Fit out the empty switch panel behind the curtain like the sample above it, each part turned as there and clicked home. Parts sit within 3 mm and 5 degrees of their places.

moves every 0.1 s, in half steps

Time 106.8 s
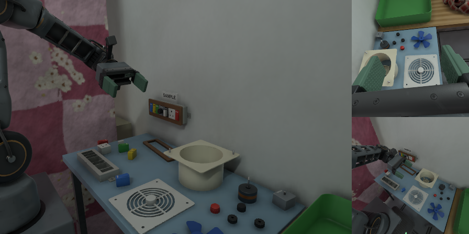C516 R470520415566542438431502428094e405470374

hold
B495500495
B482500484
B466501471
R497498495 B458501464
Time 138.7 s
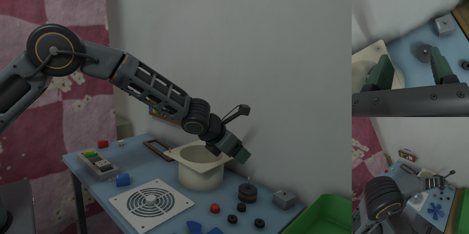C516 R551568409568565534539507408062e443495372

R604516467500492492500
R604522467499492489500
R597534469499492489500
R590546473499492489500
R573562479499492489500
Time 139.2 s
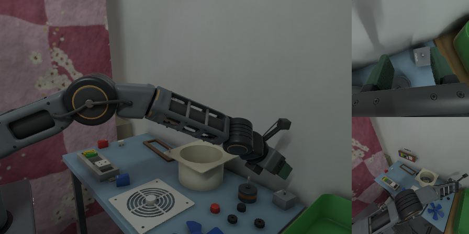C516 R576576400570560538546502411062e460518368

R555570483499492491500
R531560493
R513542500499498498500
R503520503
R499508502
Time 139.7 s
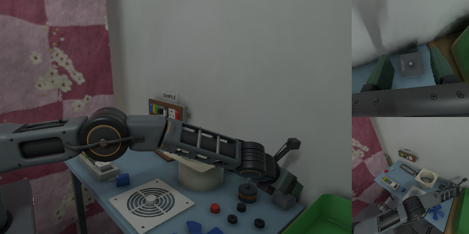C516 R582587398571559539549500413062e465537367

hold
hold
R499512504500498500500
R498524506501498502492
R499532504
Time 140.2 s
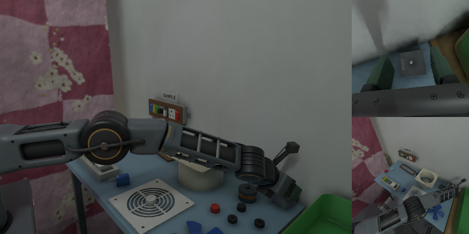C516 R581591399570559540549500413062e465539367

R499526502
R500516500
hold
hold
R500500500500500500460
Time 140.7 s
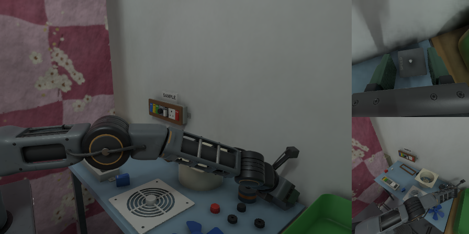C516 R581593399570559540549501413050e466542367

R500500500500500500460
R500500500500500500460
R500500500500500500490
R500500500500500500490
R500500500500500500490
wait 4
R500486500
R498466501501500498500
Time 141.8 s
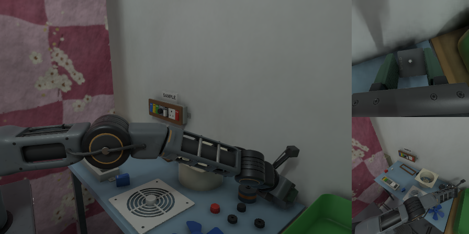C516 R581592399570559540549501413044e466541367

R486436506
R471416512499498502500
R450408520500498506500
R430420529503500509500
R416434537505502512500
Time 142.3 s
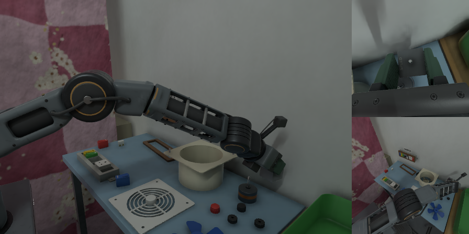C516 R570572404568561541549504413044e459516368

R406448540505504512500
R401460543505506510500
R396470546508510509500
R394478547508512509500
R394484545508514509500
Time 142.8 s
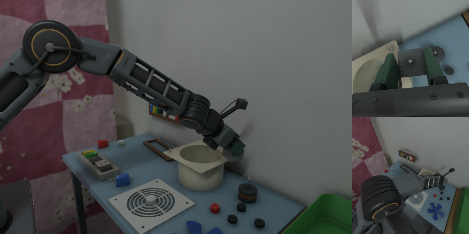C516 R544563415566563540542513410044e442493372

R394488545508514507500
R397492544507516504500
R414496536505514506500
R430500529503512505500
R442504524503510503500
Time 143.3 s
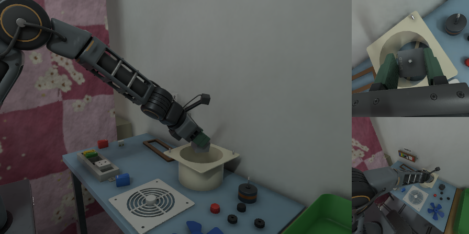C516 R521561424568564535530519407044e426482374

R440502526504512501500
R421500532506516500500
R404500540506518500500
R397500544504520499500
R395502543502522501500
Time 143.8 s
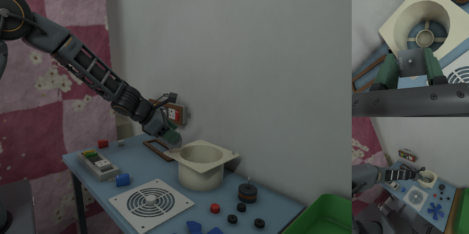C516 R499561434573563527515524404044e414477377

R395502541502524501500
R395502541502524501500
R395502541500526500500
R395500543500528500500
R395502543498530499500
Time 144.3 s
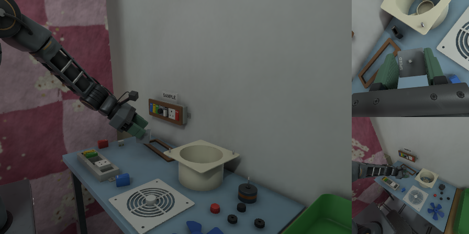C516 R471561445578562510492525403044e403476382

R397504542498532499500
R398506540498536501500
R398510538496538501500
R405514536493540502500
R412518534493540504500
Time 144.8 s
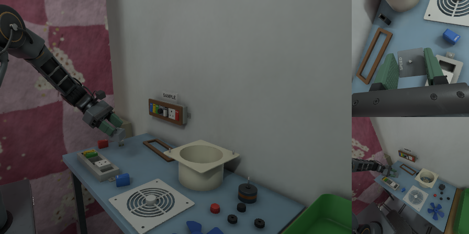C516 R445563454576562482461521410044e396481395

R419522532490538505500
R423530527489538507500
R428538524488538507500
R435546522486536506500
R446558519481534507500
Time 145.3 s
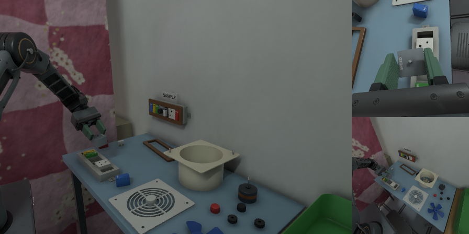C516 R426572461561562451433509427044e392494412

R459564512481528507500
R477556506486520504500
R489538501491512503500
R499522498
R501512498
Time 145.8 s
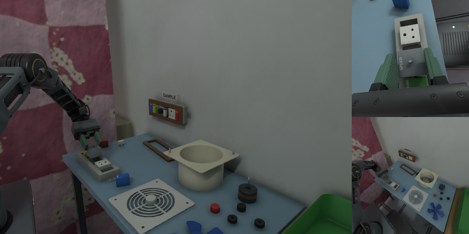C516 R421583462552559438423500436044e392508422

R502504501
R502502501
hold
hold
R500508500502500501500
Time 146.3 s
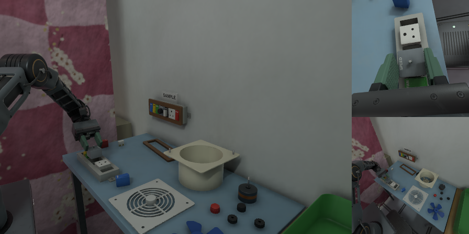C516 R422584462552559438424500436044e392508423

R501518498
R501522498
R501520498
R500518500
R501516498
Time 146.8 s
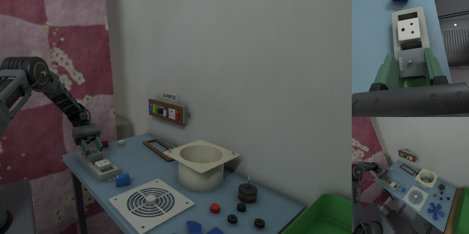C516 R422589462552559439424501435044e392510424

R501510498
hold
hold
R501512498
R501520498
R501526498
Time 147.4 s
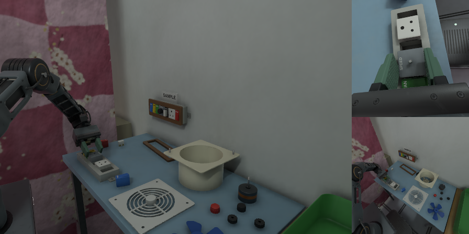C516 R422591462552559439424501436044e392512425

R501526498
R501530496
R501536496
R501528496
R501528498
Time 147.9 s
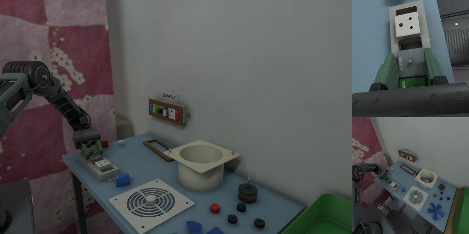C516 R422593462553559439424501436044e392513426

hold
hold
R501516498
R501506498
R501500498
R501496498
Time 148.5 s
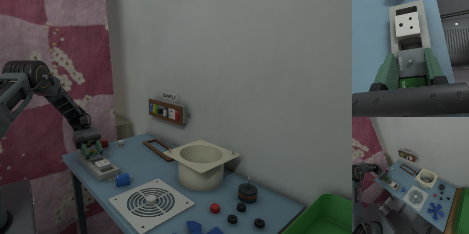C516 R422593462553559439424501436044e392513425

hold
R501496498
hold
hold
R501496498500500500510
R501496498500500500508
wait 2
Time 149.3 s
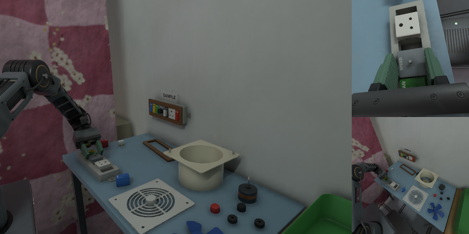C516 R422592462552559439424501436050e392512425

hold
hold
R500494500
R500480500
R507474496498496499487
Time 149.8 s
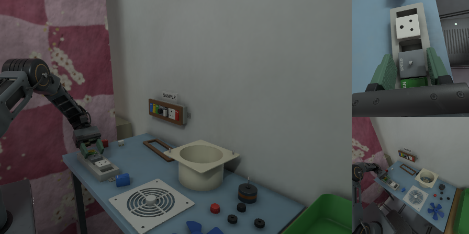C516 R422590462552559439424501436052e392511424

R520478489496486499500
R540486485497476497500
R559492485495468494500
R571496486495464494500
R579498489495462494500
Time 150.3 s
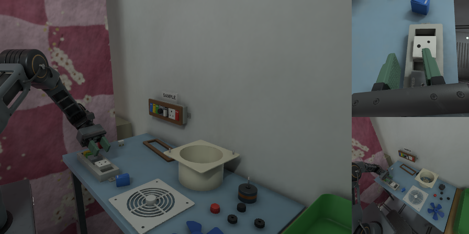C516 R433587458566555450439500420039e394504420

R580498491496460493500
R583498496496460493500
R586500499496460493500
R589498502499462491500
R591500503499462491500
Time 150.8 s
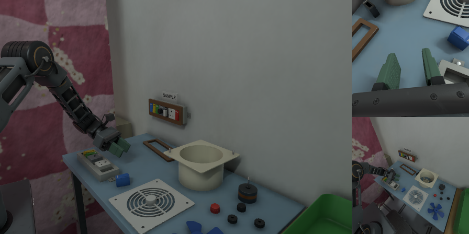C516 R455586457583549474470500404039e401499415

R592498507499460491500
R596498508499460491500
R599498511500462492500
R602500515502462492500
R604500517502460492500
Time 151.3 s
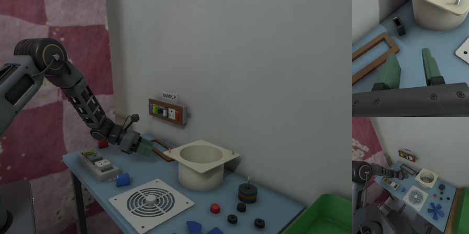C516 R480586460591542504504500400039e413499411

R603500519502462492500
R600500522502464492500
R583502521502472492500
R558506516502482494500
R533504510503490497500
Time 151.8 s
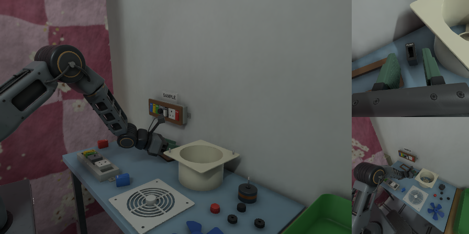C516 R503586464589536529531500405039e426503407

hold
hold
R499500502500500500500
hold
hold
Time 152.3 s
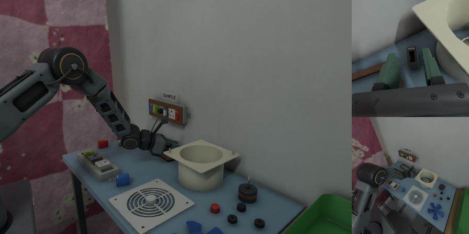C516 R504587465588536531533500406039e428504407

R508506502
R515514507500498500500
R522524509
R526526510500500500492
R525526508
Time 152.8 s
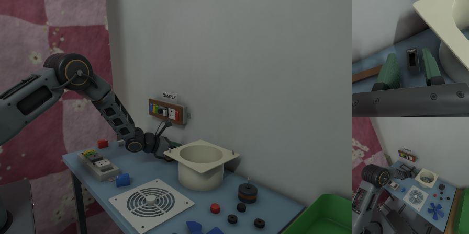C516 R509591467588536531534500406039e430509408

R517518505
R508508502
hold
hold
R500500500500500500469
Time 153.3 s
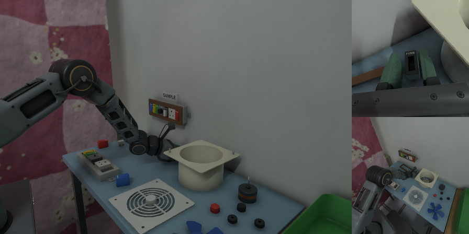C516 R511593467588536531533500406031e432512409

hold
hold
hold
hold
hold
R489490496
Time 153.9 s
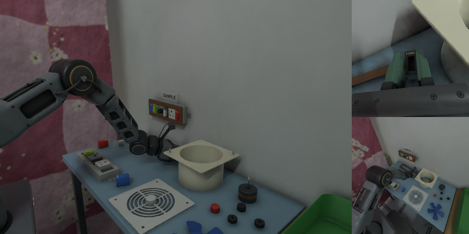C516 R511593467588536531533500406021e432512409

R480480492
R470468489
R466462489500498500500
R451456489500496500500
R436456489500492500500
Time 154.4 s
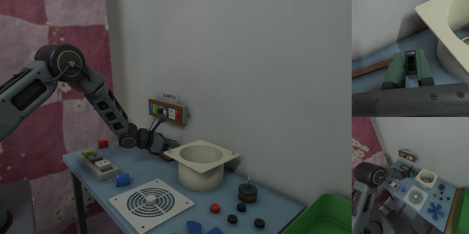C516 R501584465587536533536500407021e426502406

R416466489500488500500
R402480487500486500500
R391490486500486500500
R390496483500486500500
R392498484500486500500
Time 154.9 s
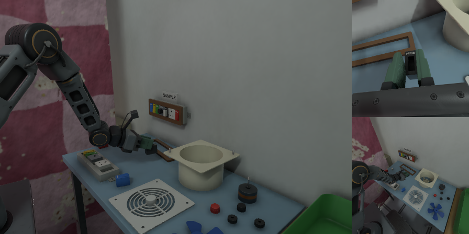C516 R474580461583535544547500412021e414490402

R391500486500486500500
R391500486500486500500
R391500486500486500500
R390500485500486500500
R391500486500486500500
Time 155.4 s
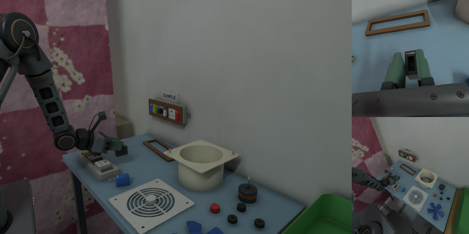C516 R446580457576535554558500418021e401485399

R396500485500486500500
R406502486500486500500
R430504491500490500500
R457506495500494500500
R480510498
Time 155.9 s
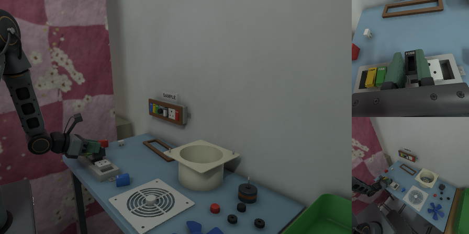C516 R427581455571535560564500424021e391483398

R492510500
R499506502
hold
hold
hold
R499510502498500499500
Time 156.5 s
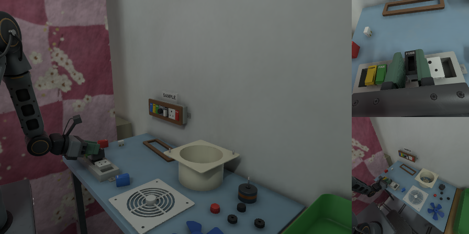C516 R427582455571535560564500424021e390484400

R499520504
R499526504
R499526502
R500520500
R500516500
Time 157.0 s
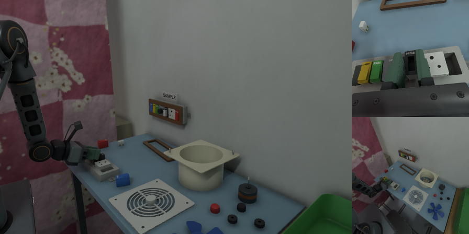C516 R427588456571536560565500424021e390488405

R500510500
R500504500
hold
hold
R500502500499500502510
R500502500499500502508
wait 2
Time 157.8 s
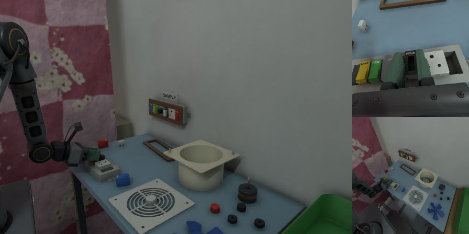C516 R427589455571536560564500424026e390489406

hold
hold
R502494501
R505488504
R508482507
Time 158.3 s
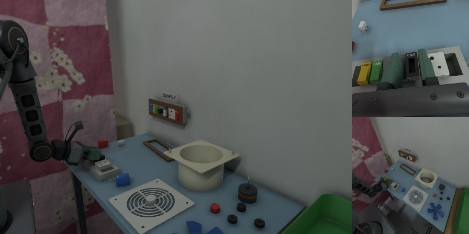C516 R427587456571536560564500424029e390488405

R508480507
R505482506
hold
R502498501
hold
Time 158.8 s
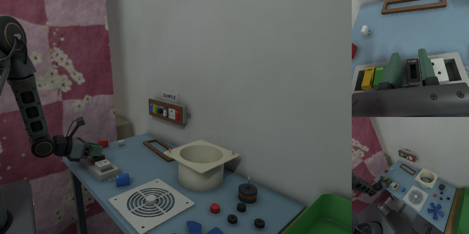C516 R428585457571536560564500424029e391486403

R500500500500500500472
hold
hold
hold
hold
hold
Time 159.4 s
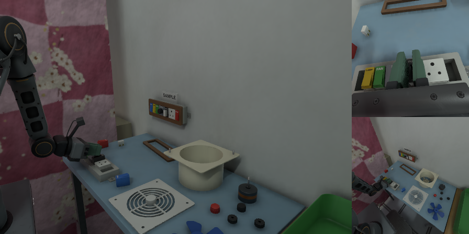C516 R428585457571536560564500424006e391486403

hold
hold
R501506498
R501518498
R500526500
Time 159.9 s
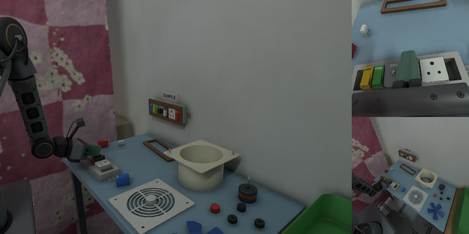C516 R428586457571536560564500424000e391487404

R500528500
R500532500
R500534500
R500538500
R500528500
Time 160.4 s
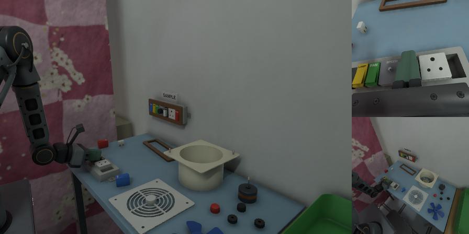C516 R428590457572533561564500423000e391491409

hold
hold
R502514501
R502502501
R511486493491504508500
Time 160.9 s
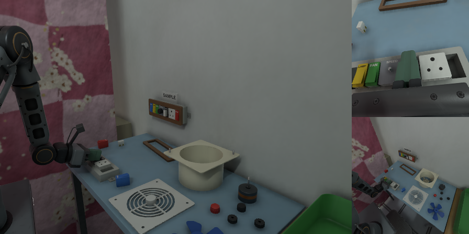C516 R428590457572534560564500423000e391491408

R522474482491508510539
R538474464489514515500
R555486450485518521500
R566494443484522524500
R567500437484524524500
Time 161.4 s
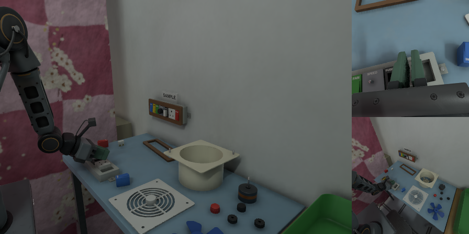C516 R440586447572551546554500416012e397481395

R565504436486524525500
R565504438486522525500
R562504442488522526500
R556506448490520524500
R541508460493516517500
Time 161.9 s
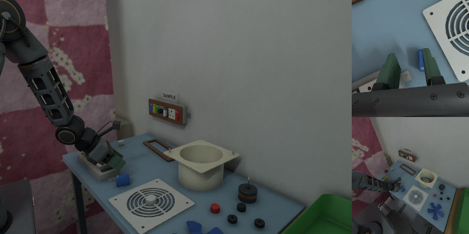C516 R456587431566571526536500407039e404477384

R527506475495510509500
R512504489
R503502497499502502500
hold
hold
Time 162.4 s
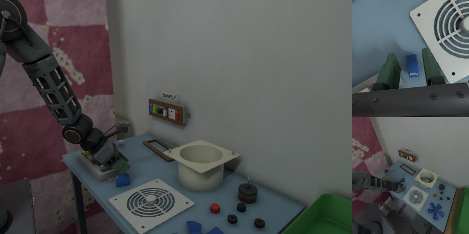C516 R459588428563575521532500405039e406477383

R501514502
R501530502501498498492
R501536502
R500530500
R500518500
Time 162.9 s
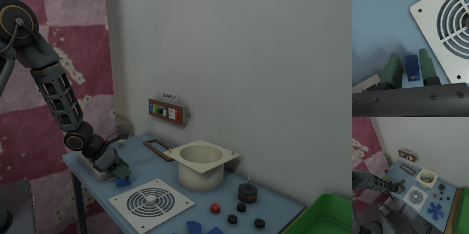C516 R460594428564574522533500405031e409480388

hold
hold
R501500498500500500469
hold
hold
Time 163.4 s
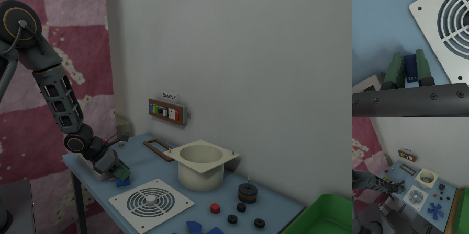C516 R460595428564574522533500406021e410481389

hold
hold
hold
R500490500500502500500
R499480502500504500500
R497470503500510500500
